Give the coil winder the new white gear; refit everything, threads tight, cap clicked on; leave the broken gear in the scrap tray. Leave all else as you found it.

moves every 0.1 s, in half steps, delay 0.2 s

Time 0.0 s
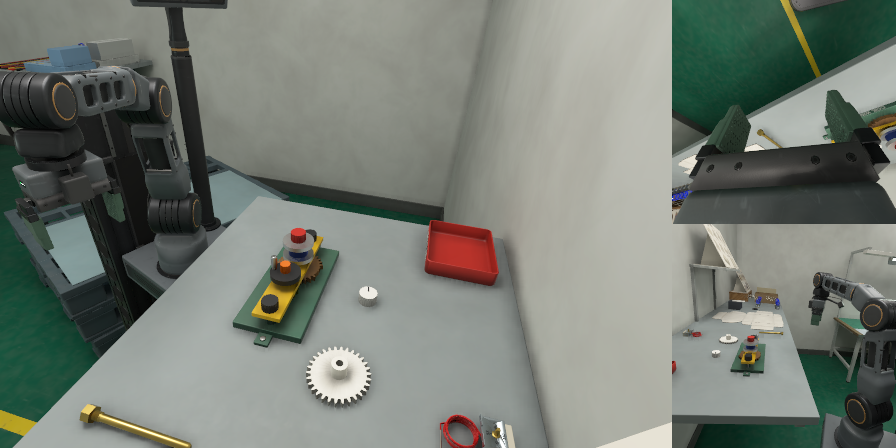C531 R405580371500600499560500580094e400550452

hold
R500496500
R500488500e500488500
R500478500e500476500
R500468500e500466500
R500458500e501462498
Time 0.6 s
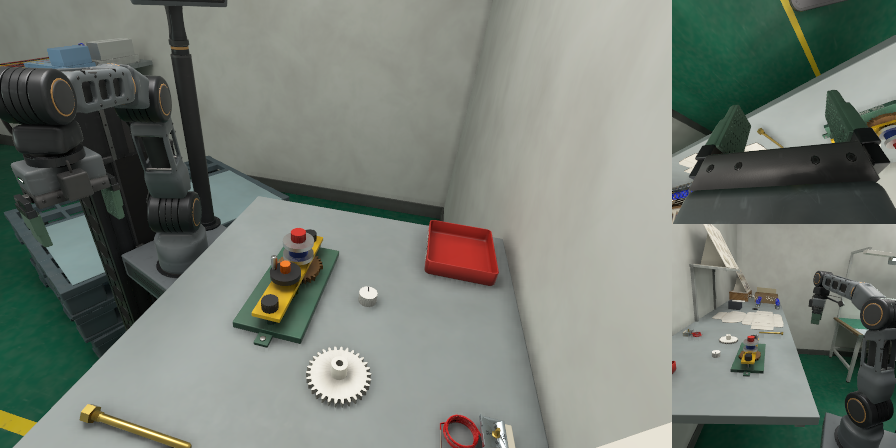C531 R405577371501600499560500580094e400548452

R500448500e499460497
R500454500e501460498
R500460500e500460500
R500462500e500460500
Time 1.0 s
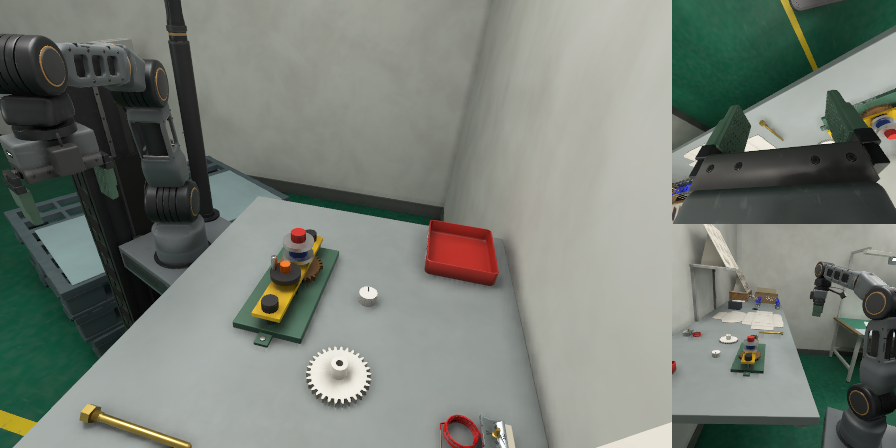C531 R405566371501600499560500580094e400539452

R500460500e500460500
R500462500e500460500
R500460500e500460500
R500458500e500460500
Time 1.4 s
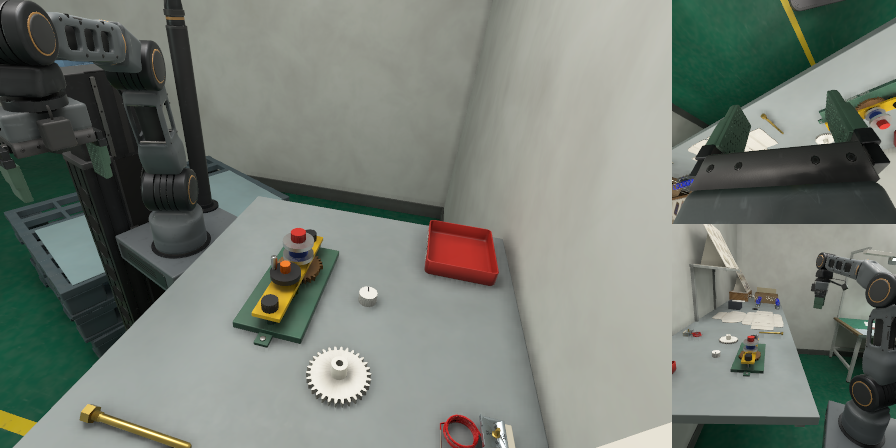C531 R405558371501600499560500580094e400530452

R500460500e500460500
R500462500e500460500
R500462500e500460500
R500460500e500460500
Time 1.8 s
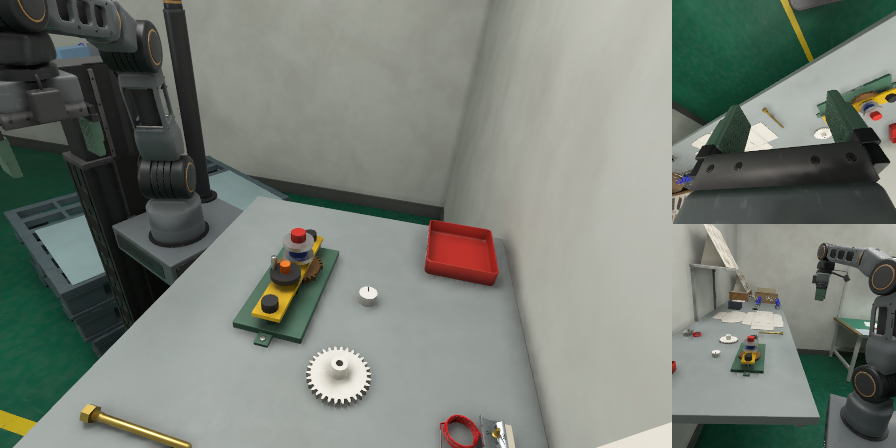C531 R405549371501600500560500580094e400522452

R500460500e500460500
R500460500e500460500
R500462500e500460500
R500462500e500460500
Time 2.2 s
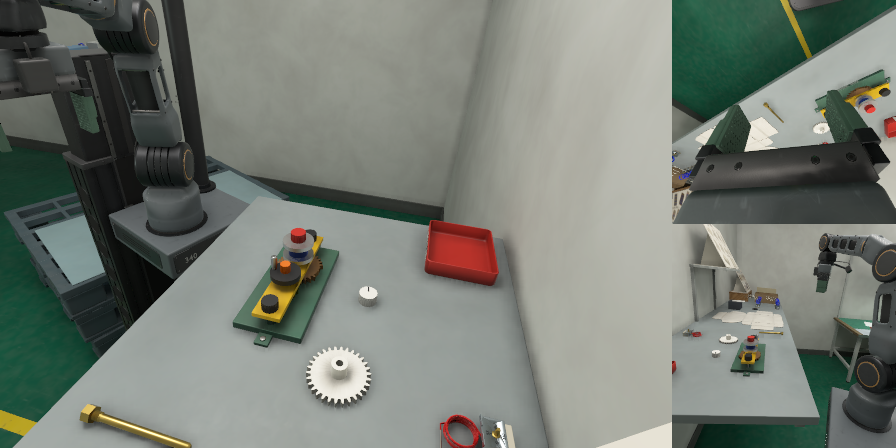C531 R405540371501600499560500580094e400513452

R500464500e499460502
R500474500e501460503
R500486500e501474503
hold
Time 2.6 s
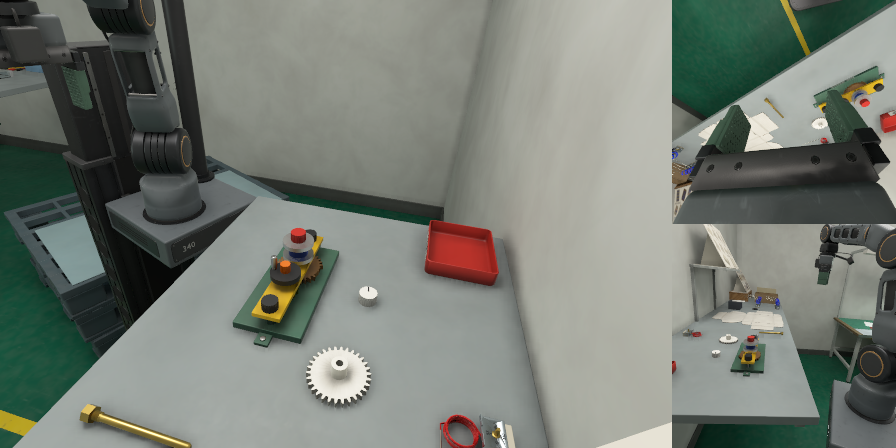C531 R405533371501600500560500580094e400504452

hold
hold
B502500508
B505500522
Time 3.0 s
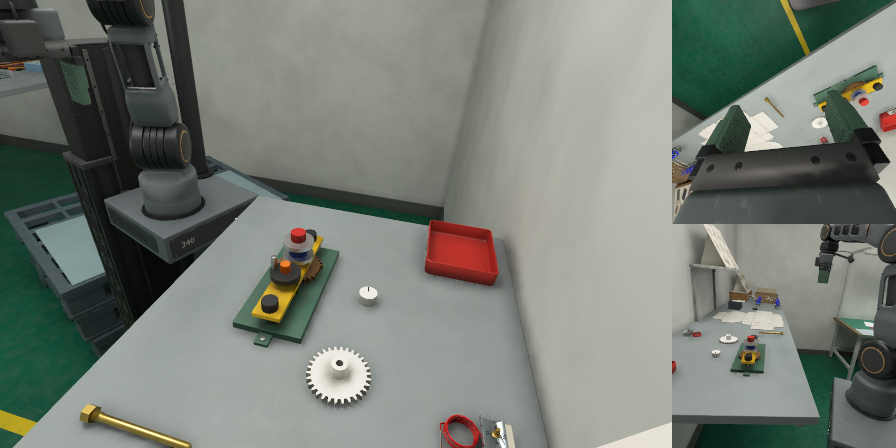C531 R405532371501600499560500580094e400503452

R503500499 B509500540
B512501554
R503500499 B514501564
B514501568
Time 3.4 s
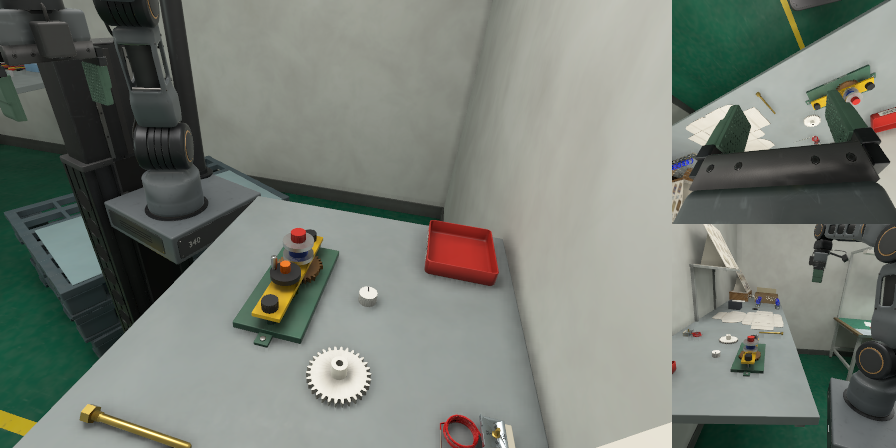C531 R419532371501600500551500586094e405503452

R502498501 B514501566
B514501561
B512501551
B509500538
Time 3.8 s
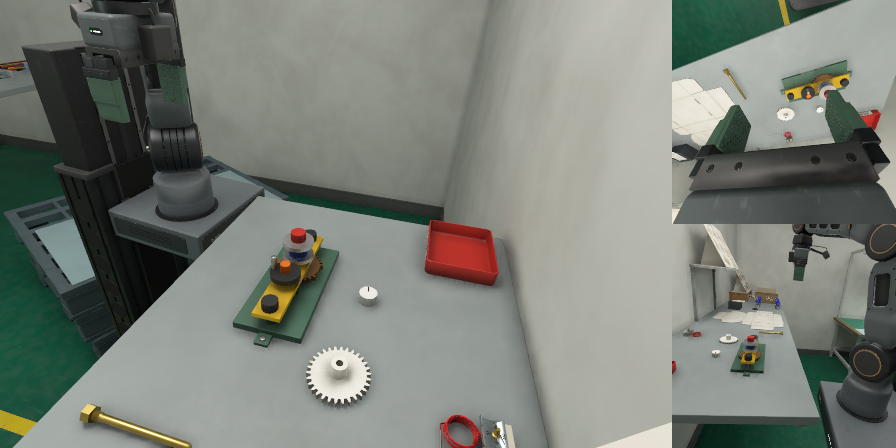C531 R444532377501600500533500594094e414503452

B505500522
R497500498
hold
hold
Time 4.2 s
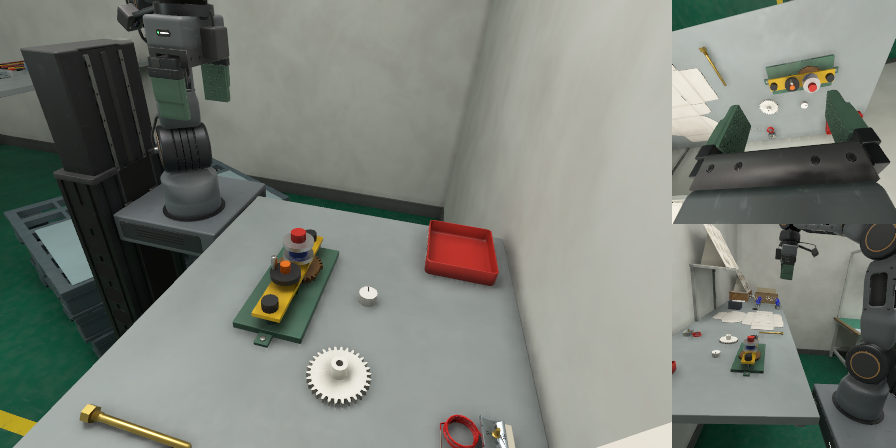C531 R454532380501600500525500597094e418503453

hold
hold
R511518504500504500460
R527540509500508500460
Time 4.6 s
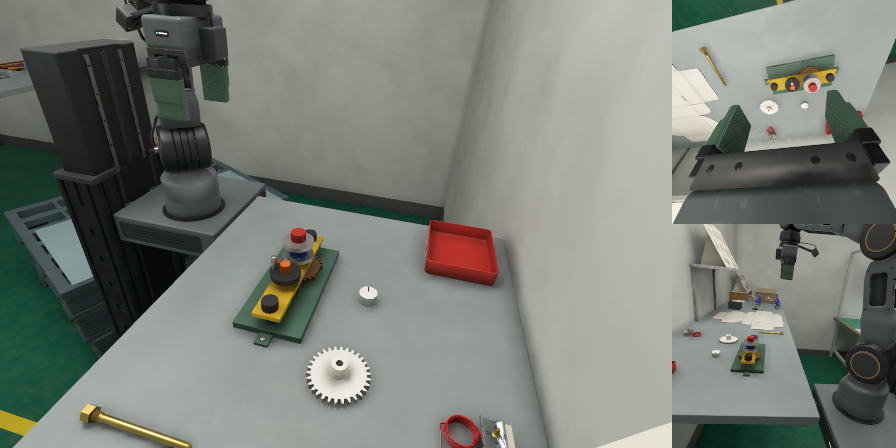C531 R454532380501600500526500597094e418503453

R543560514500510500460
R551572516500514500500
R555578516500516500500
R557580517500516500460
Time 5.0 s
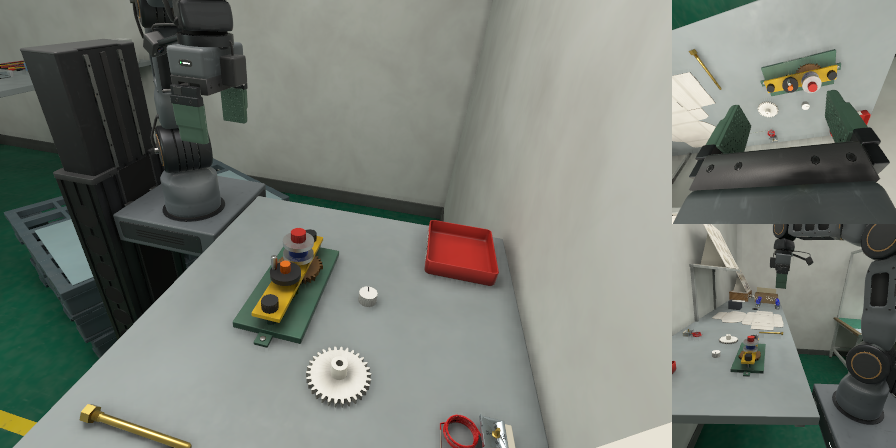C531 R462544382500600500533500594084e419503454

R556582519500516500467
R554580518500514500500
R555580516500514500500
R555580516500516500500
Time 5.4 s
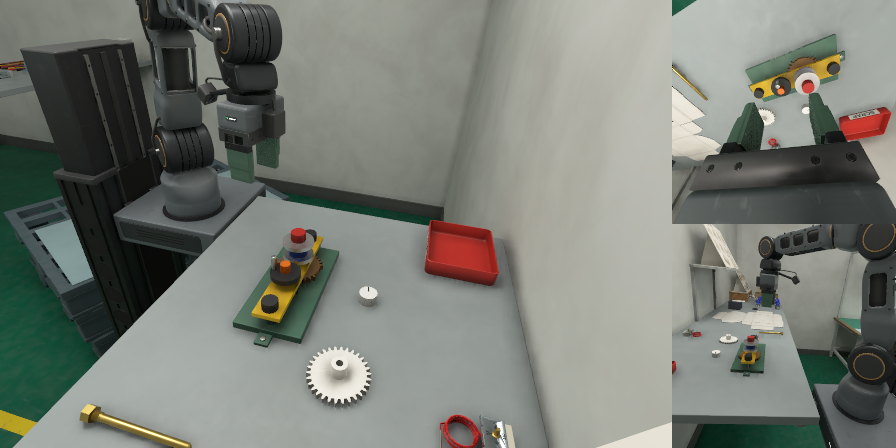C531 R474562386500600500544500590048e423504451

R553580517501516498500
R548576517499514497500
R533564510498508499500
R516546505500504500500
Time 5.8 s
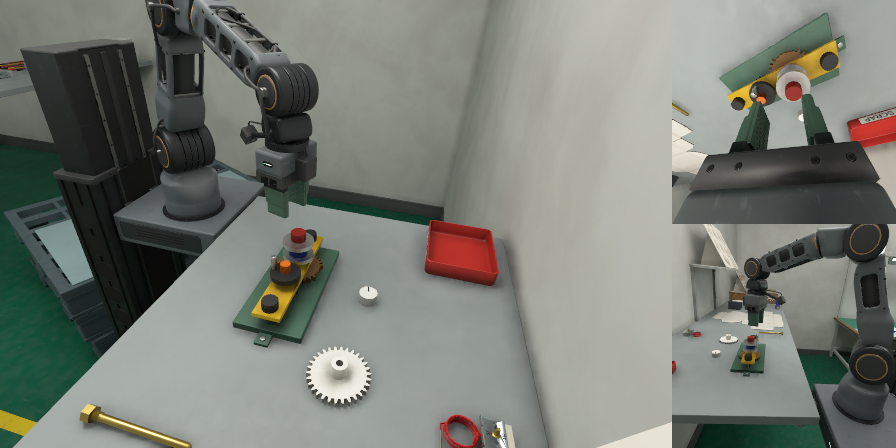C531 R485578389500600500554500584042e428505448

R504524500
hold
hold
hold
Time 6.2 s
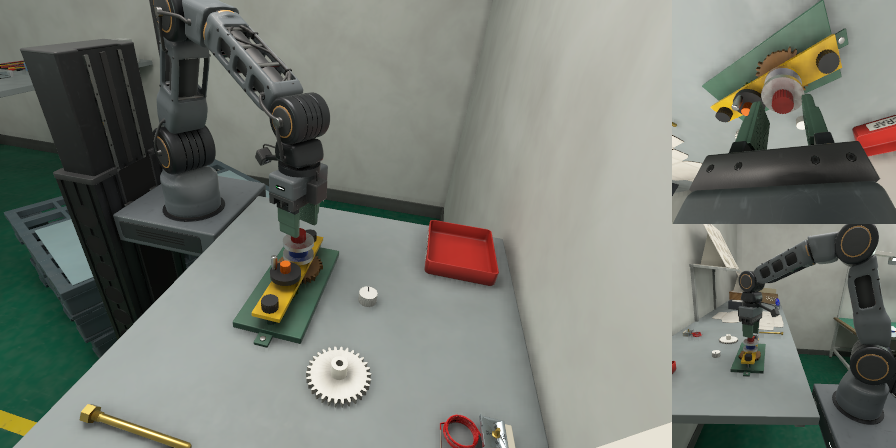C531 R488587390500600500556500583042e432507445

hold
R498512499
R497524498
R498528499
R500524500
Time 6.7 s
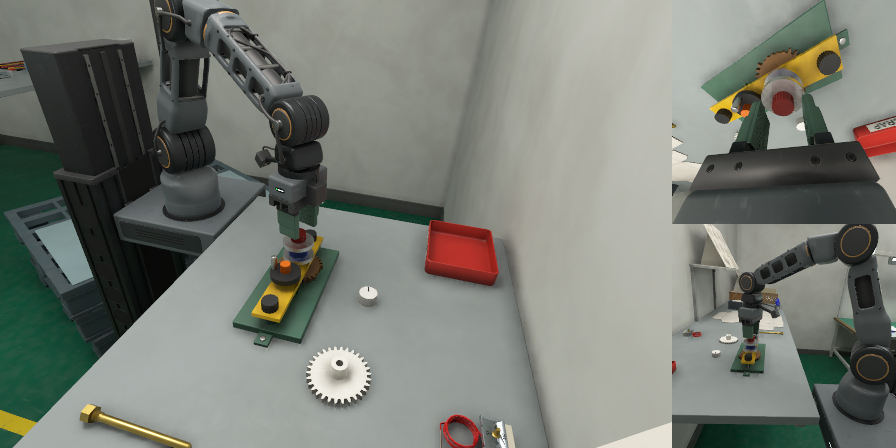C531 R488589390500600500556500583042e433507444

R499514502
hold
R500500500
hold
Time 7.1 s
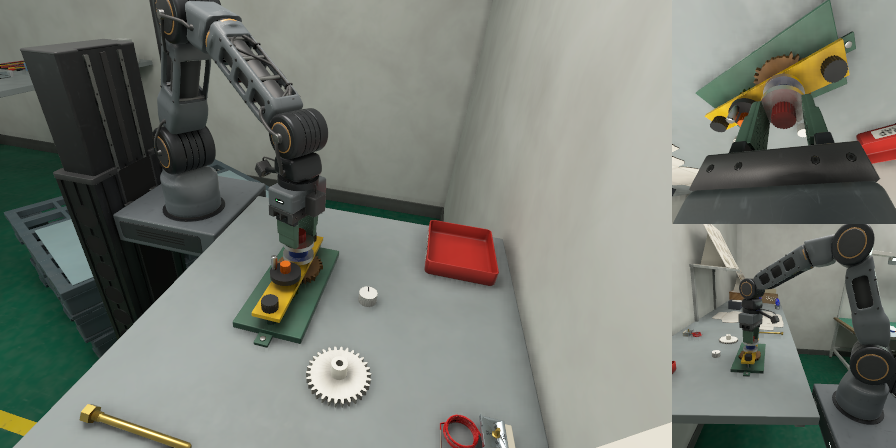C531 R488592390500600500556500583042e434508444

R500500500500500500460
R500500500500500500460
R500500500500500500460
hold
R500500500500500500463
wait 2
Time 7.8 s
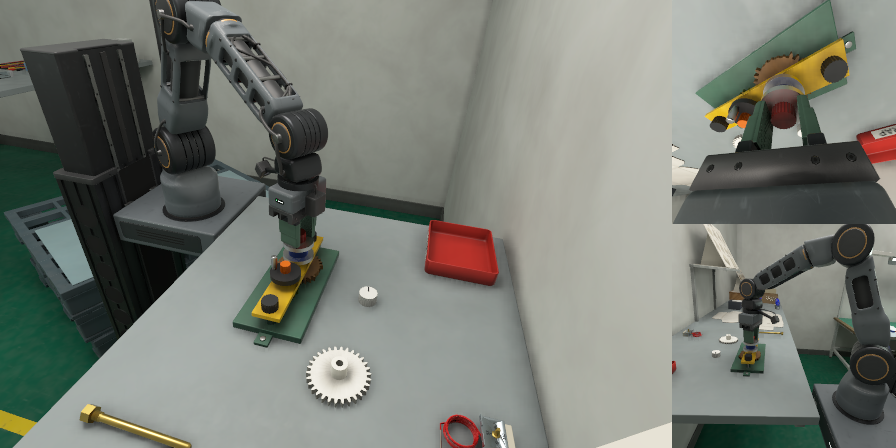C531 R488593390500600500556500583027e434508443

hold
R500498500500492500500
R500498500500456500500
R500498500500418500500
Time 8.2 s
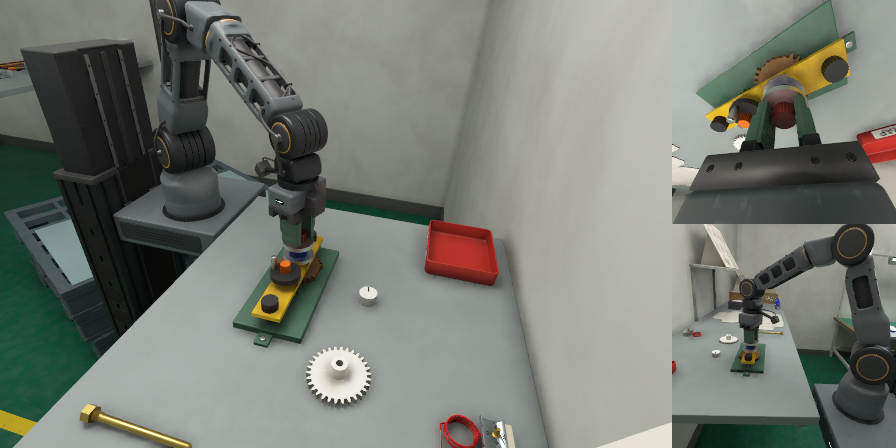C531 R488593390500600500555500584026e434508443

R500498500500400500500
R500498500502396501500
R502498501502396501500
R502498501501396498500
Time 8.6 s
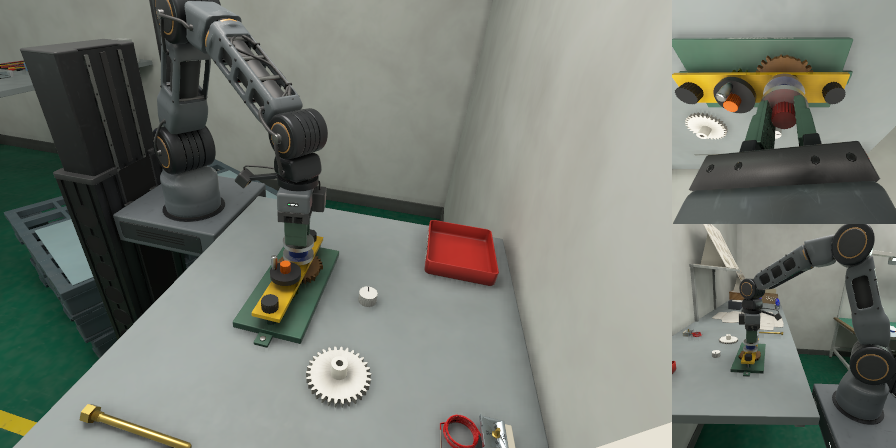C531 R488593390500600500489500599026e434508443

R501498503503398499500
R501496503502398501500
R501496503502398501500
R501496503502398501500
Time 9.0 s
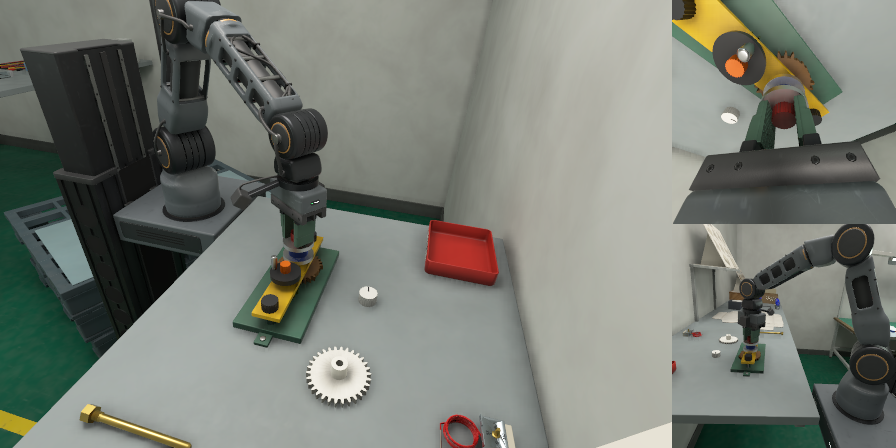C531 R488593389500600499422501562026e434508444

R500496504502396501500
R498496503503398502500
R498496503503398502500
R498496503502404501500
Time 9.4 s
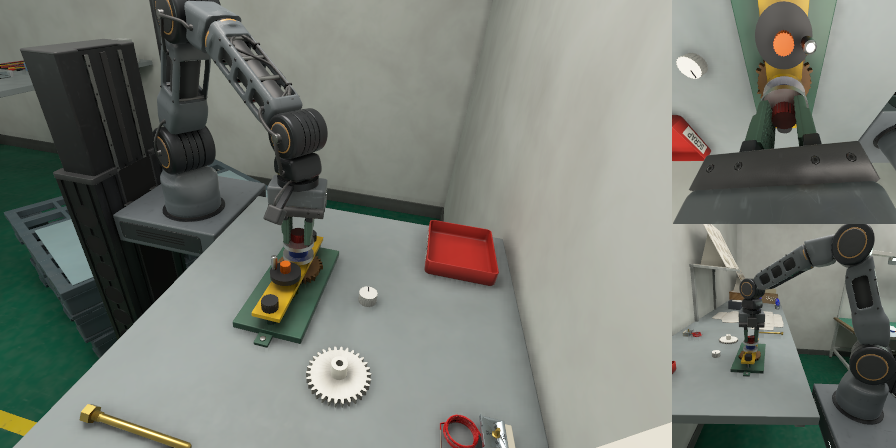C531 R488592389501600499401501490026e433508444

R498496503501440503500
hold
hold
R498496503501500503500
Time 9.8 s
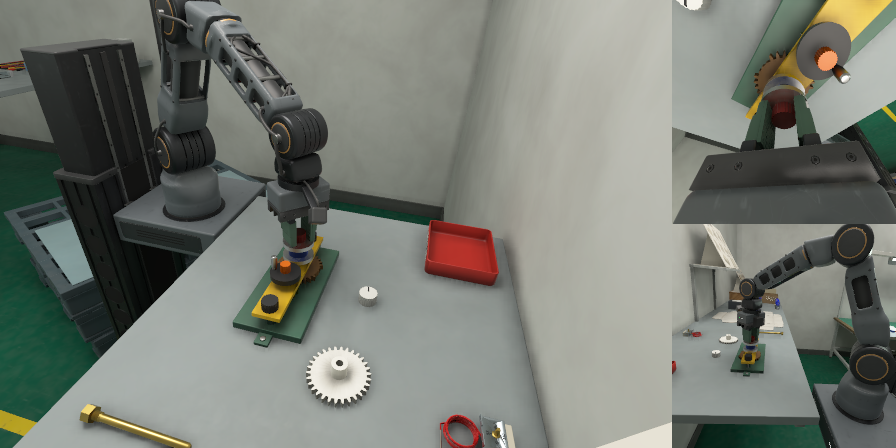C531 R488592389501600500416501446026e434508444

hold
R498496503501500503510
R498496503501502503507
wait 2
R498500499502508501500
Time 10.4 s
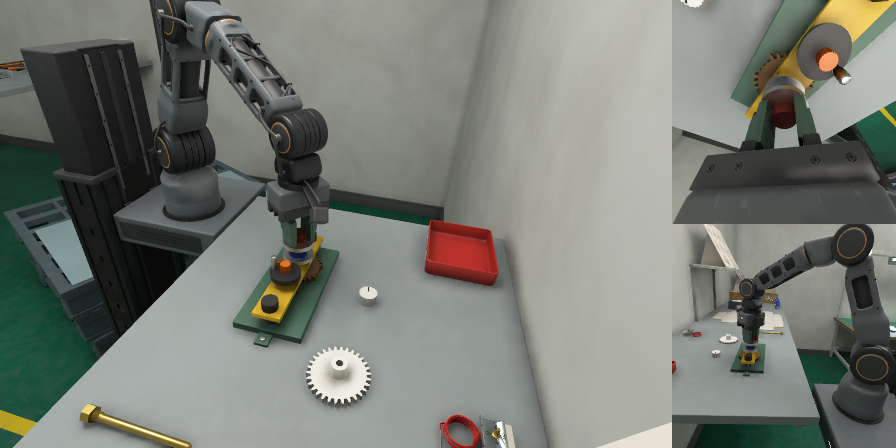C531 R488592390501600500416500446035e433507444

R498500499500542500500
R500500500500582500500
R500500500500600500500
R500500500499602502500
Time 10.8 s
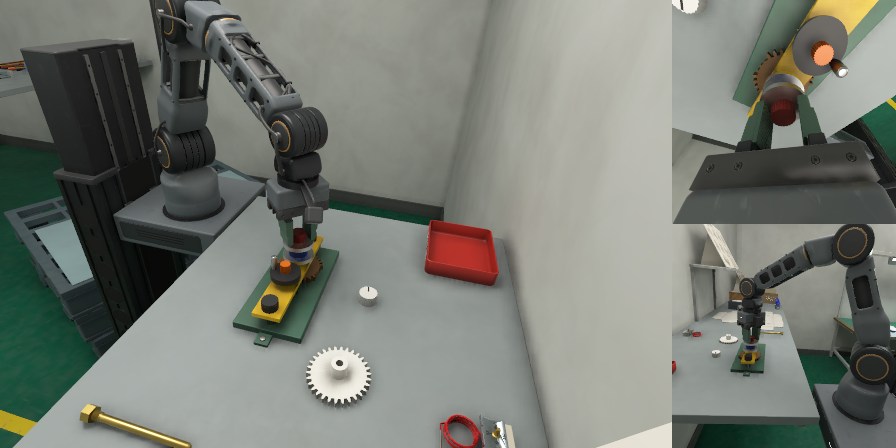C531 R488592390500600500406500466033e433508444

R500500500499602502500
R500500500500602500500
R500500500498602499500
R500500500498602499500
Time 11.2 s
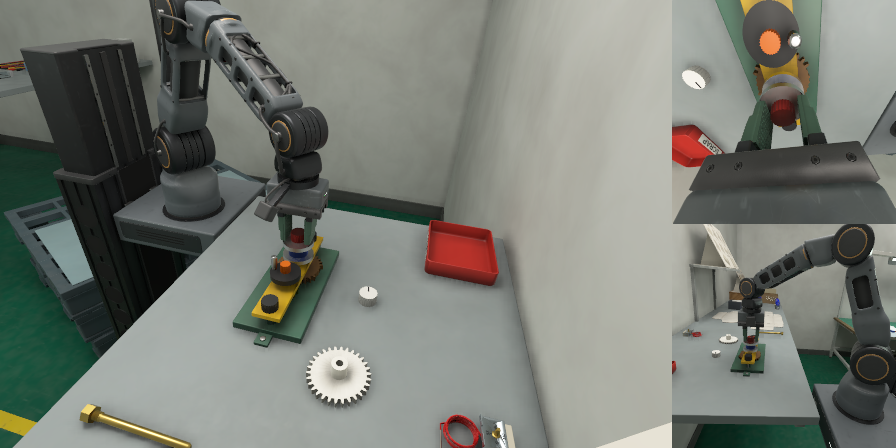C531 R488592390500600500406500533033e434508443

R500500500500602500500
R500500500500602500500
R500500500500602500500
R500500500500602500500
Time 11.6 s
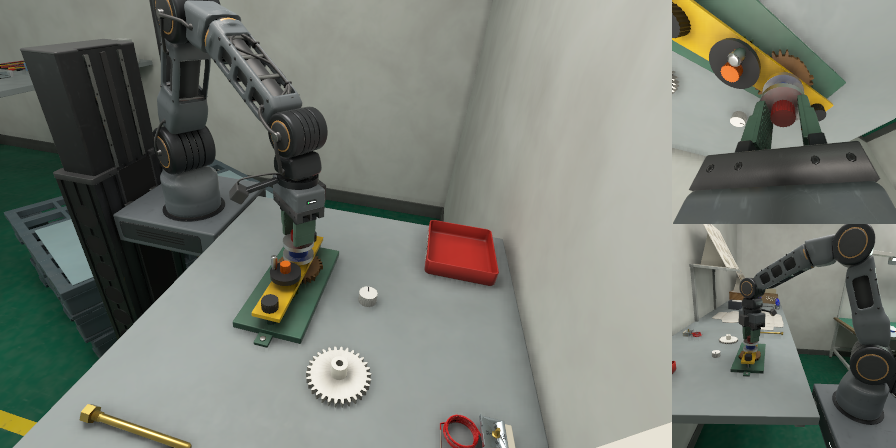C531 R488592390500600500465500594033e433507444

R500502500500602500500
R500502500499602502500
R500500500499602502500
R501500498500602500500
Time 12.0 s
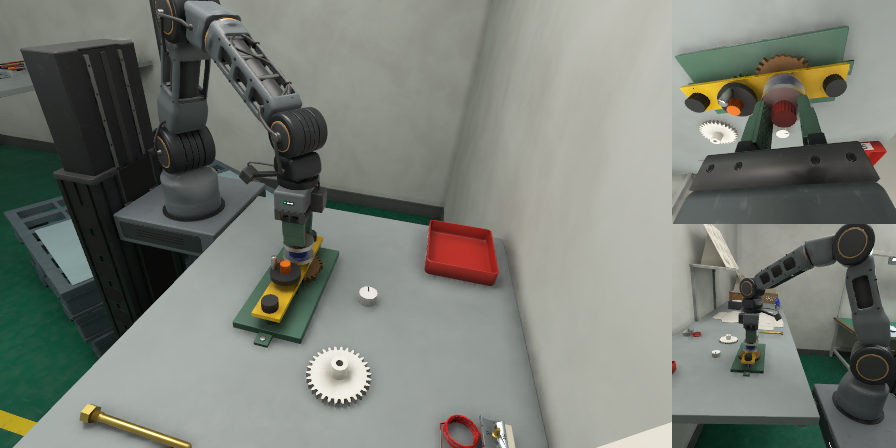C531 R488592390500600500541500591033e434508444

R500500500500602500500
R500500500500602500500
R500500500498602499500
R500500500498604499500
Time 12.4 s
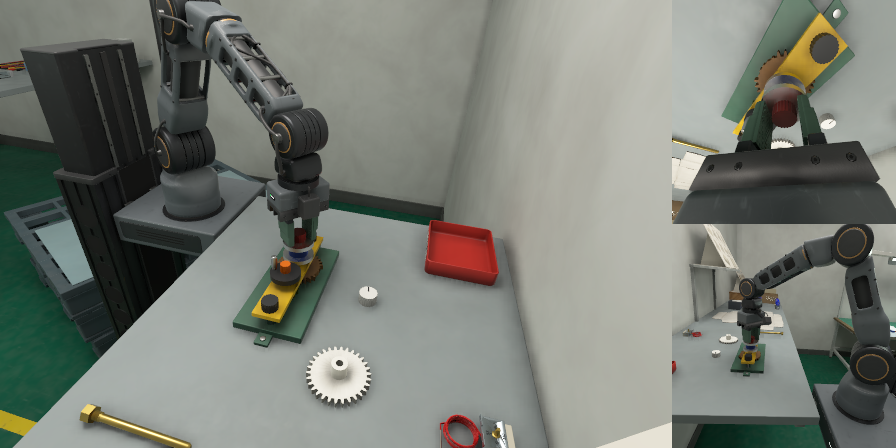C531 R488592390500600500593500537033e434508443

R500500500500602500500
R500500500500602500500
R500500500500602500500
R500500500500602500500
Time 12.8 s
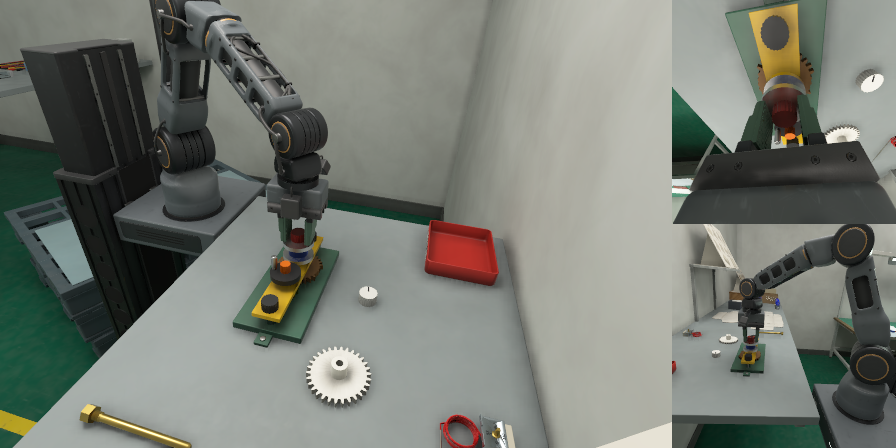C531 R488592390500600500592500460033e434508443

R500500500499602502500
R500500500499602502500
R500500500498602499500
R500500500498602499500
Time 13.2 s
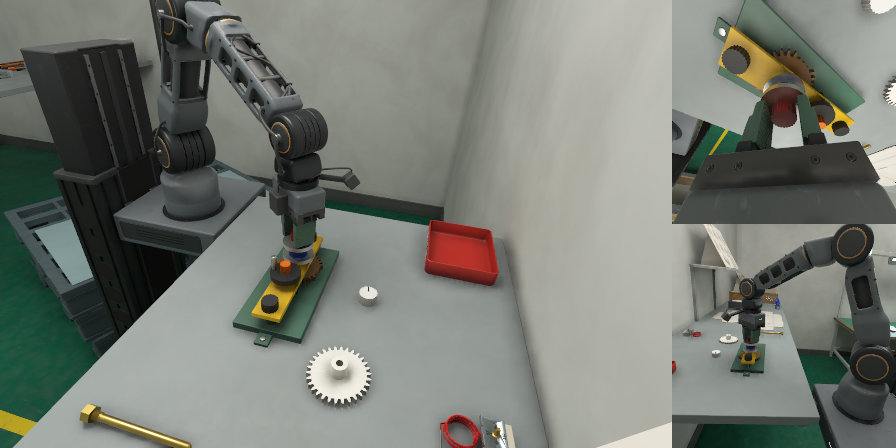C531 R488592390500600500537500407033e434508443

R500500500500602500500
R503500499500594500500
R500500500500558500500
R500500500500520500500
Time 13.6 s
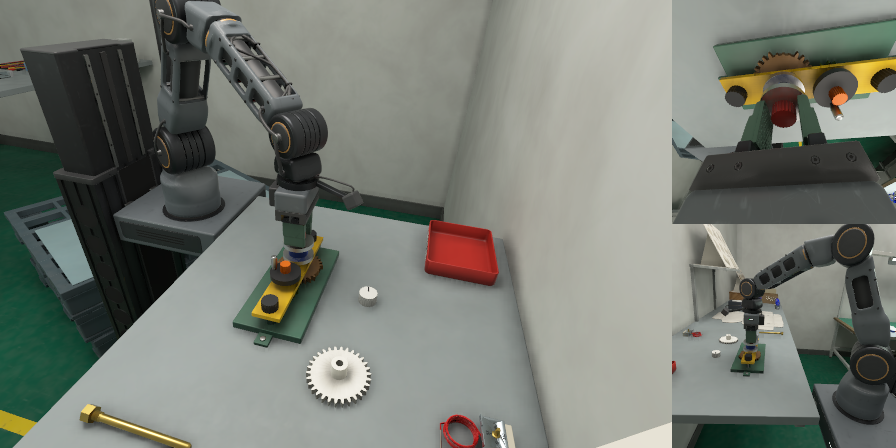C531 R488592390500600500462500407033e434508443

hold
R500500500500500500467
hold
hold
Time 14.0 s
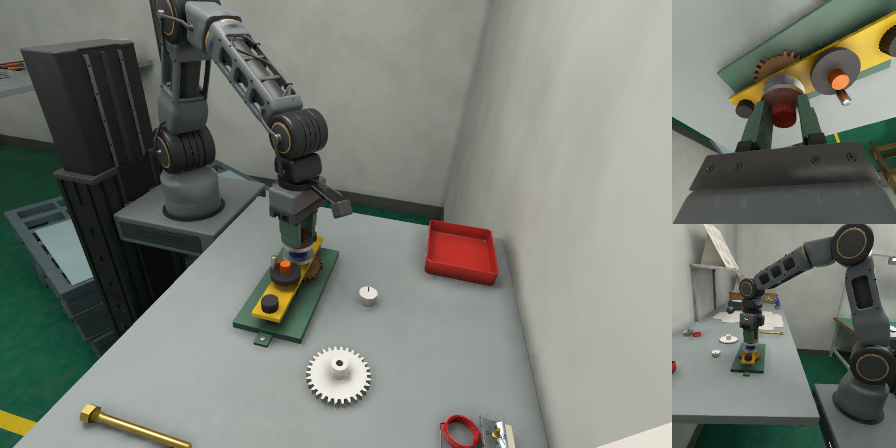C531 R488592389500600500447500415033e434508443

hold
hold
hold
R500500500500492500500
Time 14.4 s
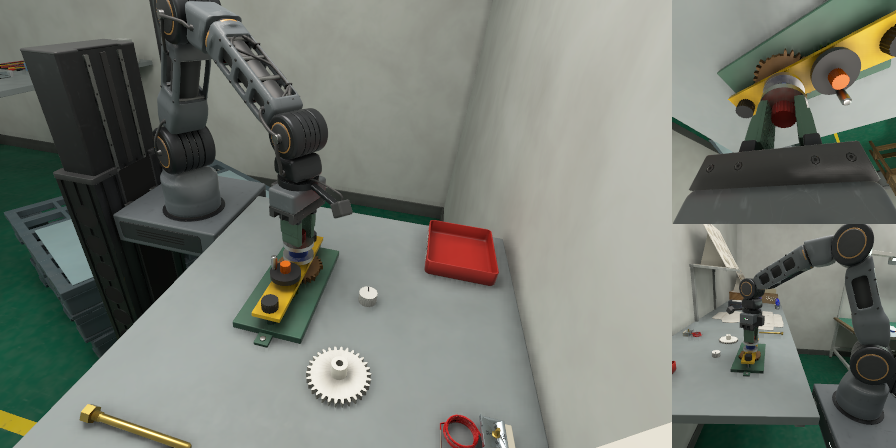C531 R488592390500600500447500415027e434508443

R500500500500454500500
R500500500500412500500
R500500500500394500500
R500498500500392500500
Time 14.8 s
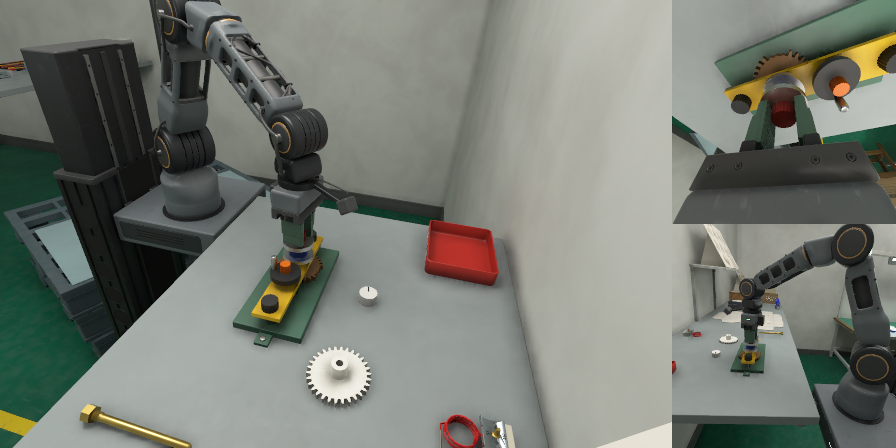C531 R488592390500600500479500402027e434508443

R500498500500390500500
R500498500502390501500
R500498500502390501500
R500498500500390500500
